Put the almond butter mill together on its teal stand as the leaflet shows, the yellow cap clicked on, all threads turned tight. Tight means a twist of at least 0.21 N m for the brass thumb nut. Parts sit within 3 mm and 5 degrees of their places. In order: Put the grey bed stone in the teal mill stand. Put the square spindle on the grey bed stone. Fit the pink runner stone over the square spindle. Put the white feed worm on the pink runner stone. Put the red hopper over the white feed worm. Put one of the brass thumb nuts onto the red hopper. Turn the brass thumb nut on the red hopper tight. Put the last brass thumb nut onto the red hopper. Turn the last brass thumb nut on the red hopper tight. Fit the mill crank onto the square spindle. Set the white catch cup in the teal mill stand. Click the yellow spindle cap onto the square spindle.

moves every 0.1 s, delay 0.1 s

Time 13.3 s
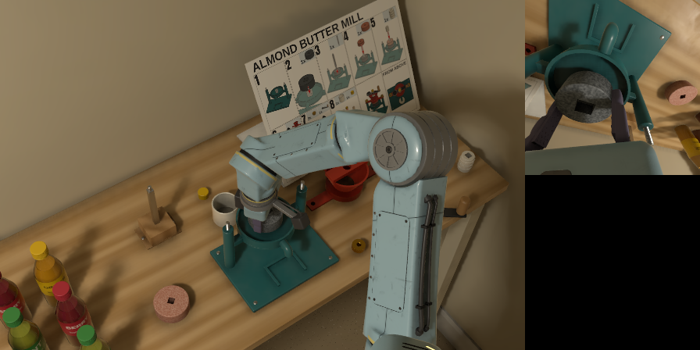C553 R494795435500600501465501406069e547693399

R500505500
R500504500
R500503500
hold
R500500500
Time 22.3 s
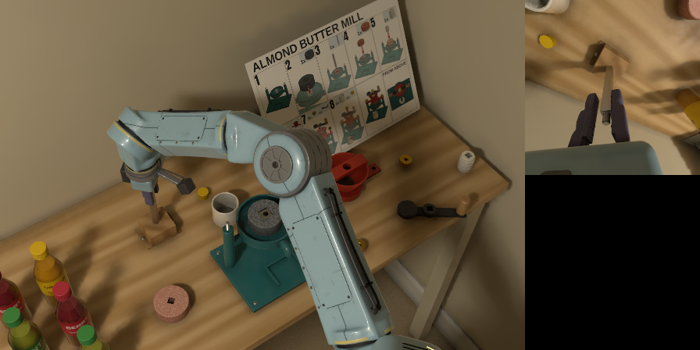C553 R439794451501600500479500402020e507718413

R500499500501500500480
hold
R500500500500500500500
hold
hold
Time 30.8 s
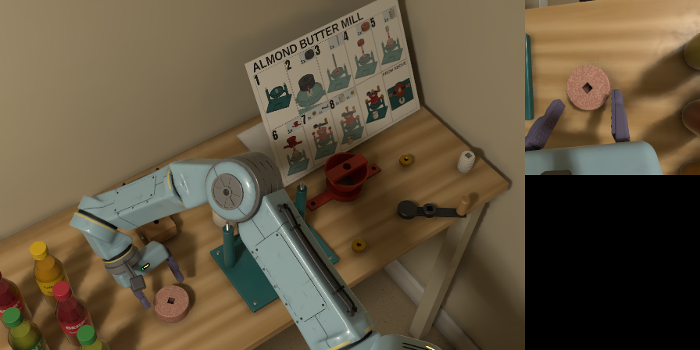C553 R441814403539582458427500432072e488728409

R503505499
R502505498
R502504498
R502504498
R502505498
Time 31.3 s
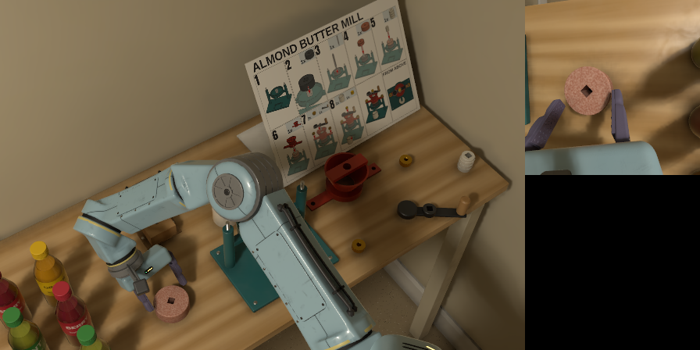C553 R442816403539582458427500432072e488729410

R502505498
R503504498
R503504498
R501503498
R500501499
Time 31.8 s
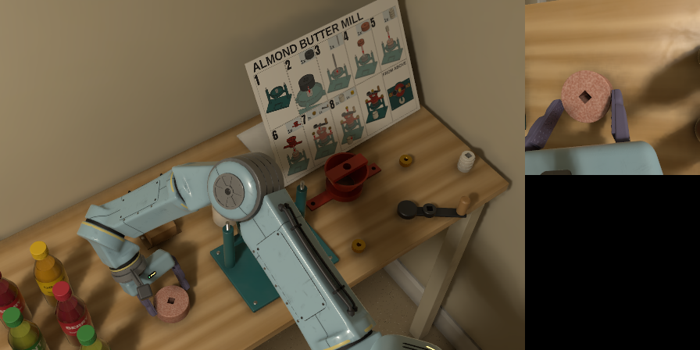C553 R443819401539582458427500432072e489730411

hold
hold
R502504498
R504508496500500500460
R504507497500500500460
R501503498500500501460
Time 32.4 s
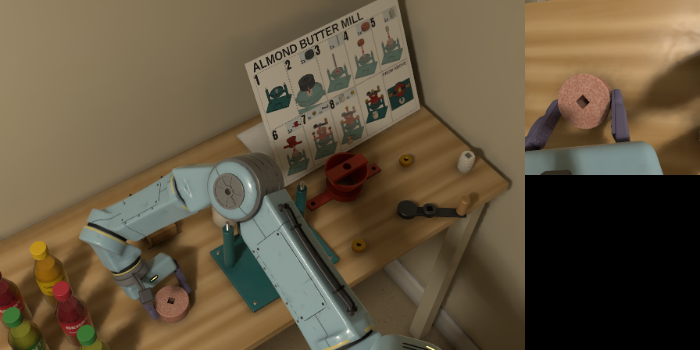C553 R444821400539582459427500432070e489730411

R501503498500500500490
R501503498500500500490
R501503498499500501490
hold
hold
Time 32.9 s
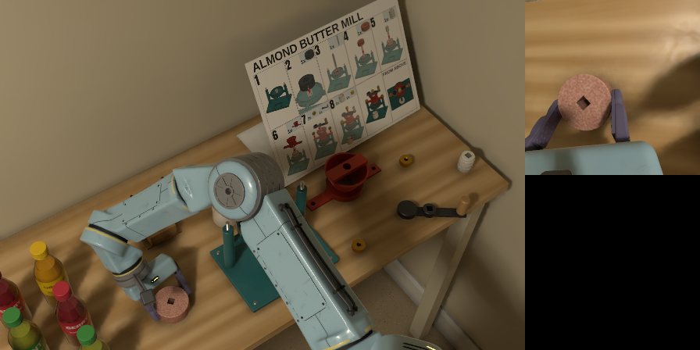C553 R444821400539582459427500431069e489730411

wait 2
R501488499500502500500
R502472501500503500500e512483499
R506456506500507500500
R510448510500511500500
R515444515500514500500
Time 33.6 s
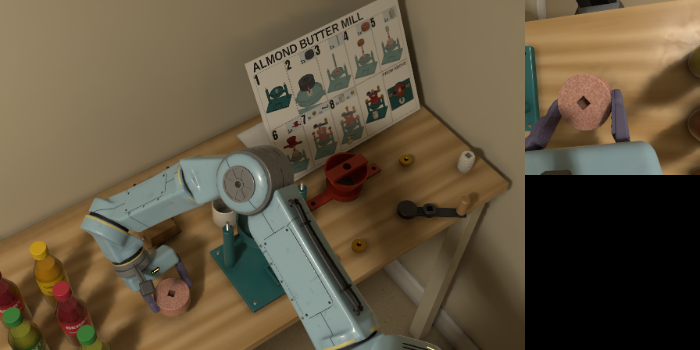C553 R446810401537582457424500436069e494723410

R519447519499514500500
R522449524499514500500e535472495
R525451525500514499500e534475494
R527453527500514499500
R529456529500514500500
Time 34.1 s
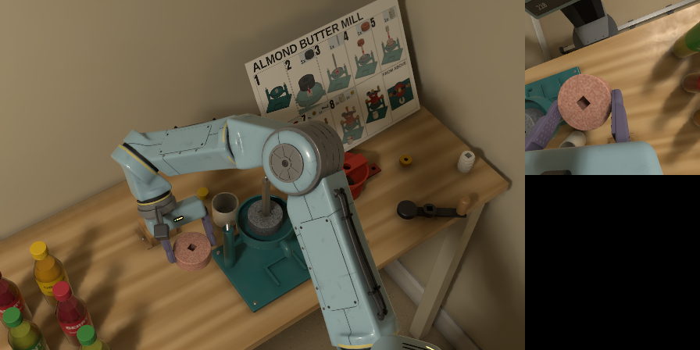C553 R458779413522582448408500460069e515703405

R531459532500514500500
R533461533500514499500
R534465534499513499500
R535469535499513500500e525496502
R534479534500513500500e523501506
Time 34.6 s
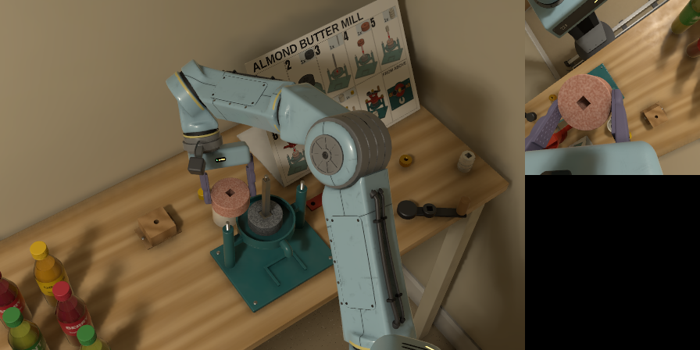C553 R477758430508582443401500486069e529696402

R530490530500511500500
R519505520500507500500
R510515511500504499500
R503513503
hold
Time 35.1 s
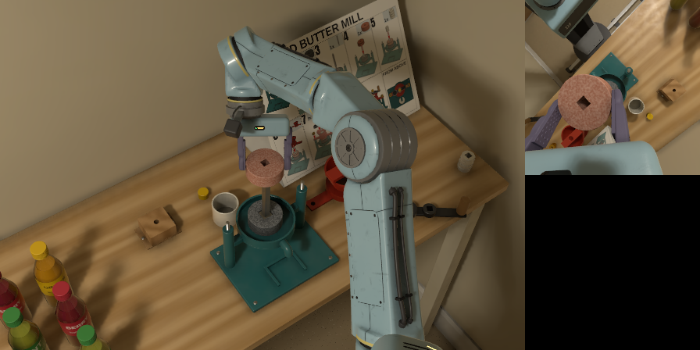C553 R488757441500582443400500500069e535699405

R501500500500500500500
hold
hold
R500500501500500499500
R501501502501500498500
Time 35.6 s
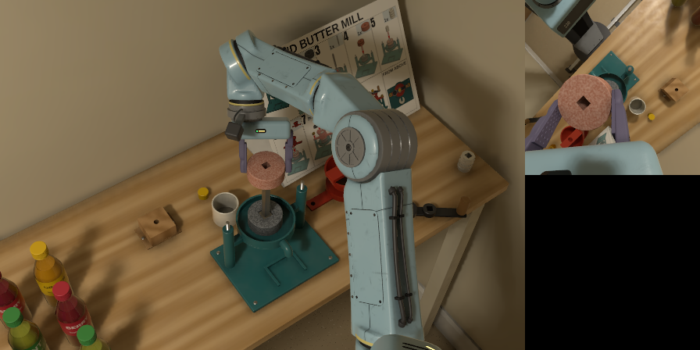C553 R488759441500582443400500500069e535699406

R501502502
R500504500
R500505500
R500505500
R500505500
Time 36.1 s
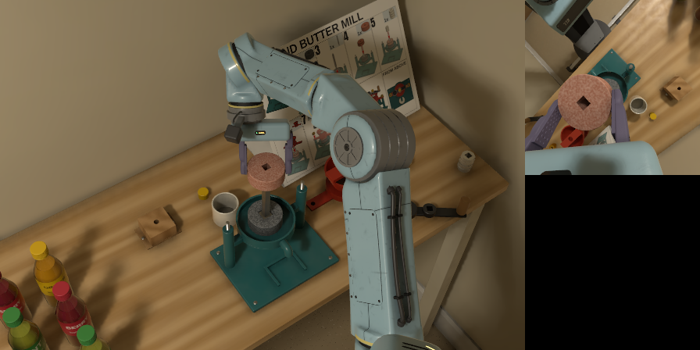C553 R489761442501583444400501500069e535700406

R500506500
R500505500
R500504500
R500505500
R500505500
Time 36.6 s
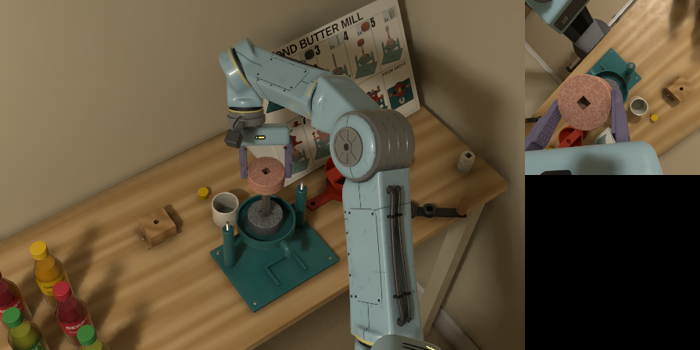C553 R489764442501583444400501500069e535701407

hold
hold
R500501500
R500511500
R501521500
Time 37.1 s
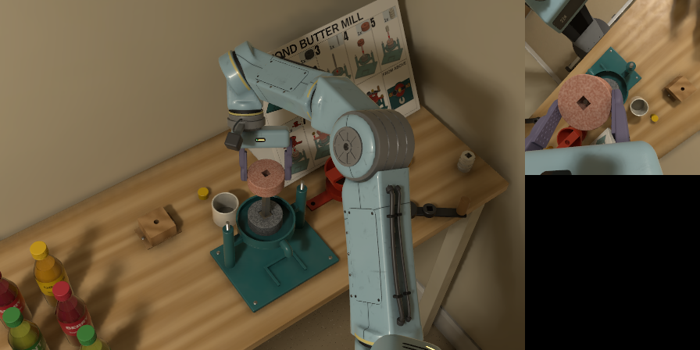C553 R489766442501583444400501500069e535701407

R500526500
R500526500
R500526500
R500526500500500500500e503512510
R500526500
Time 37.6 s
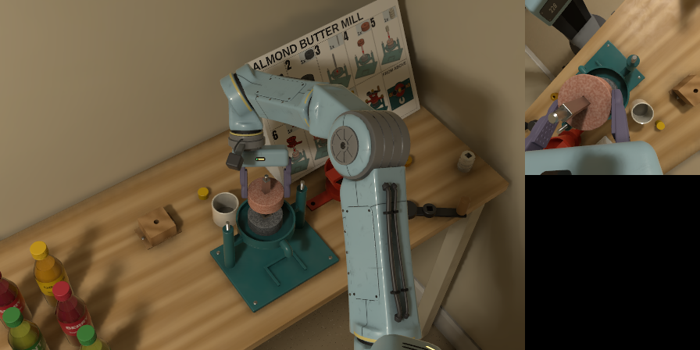C553 R488782442501582443400501500069e535707412

R501525500
R501518500
R500511500
R500504500
hold
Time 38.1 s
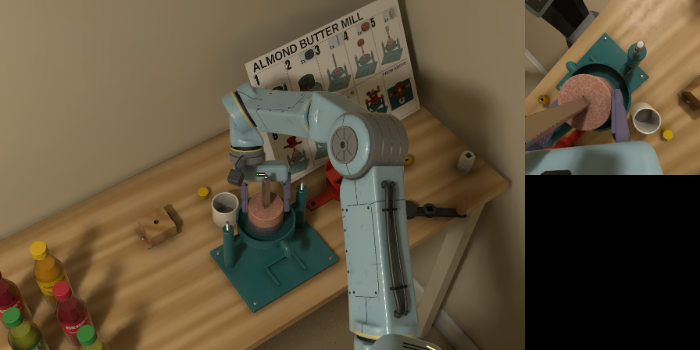C553 R489790442501582443400501500069e535711415

hold
R500499500
hold
hold
hold
R500500500500500500510
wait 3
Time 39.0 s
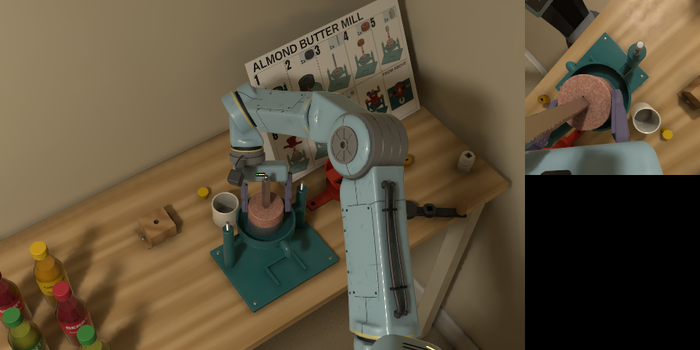C553 R489790442500583444400501500072e535711415

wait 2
R499500500
R499498502
R499488509
R500477517
R507470524503502500500
R517470528505504500500
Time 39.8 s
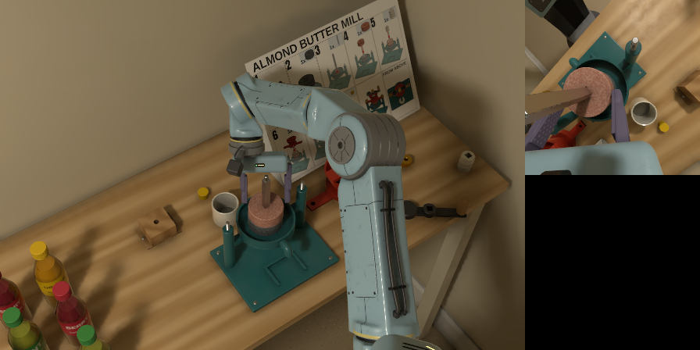C553 R489783447500583444400501501072e534710415

R532475531508506500500
R544484531510508500500
R552491529511509500500e531491494
R554495527511509499500e532493494
R554499525510508499500
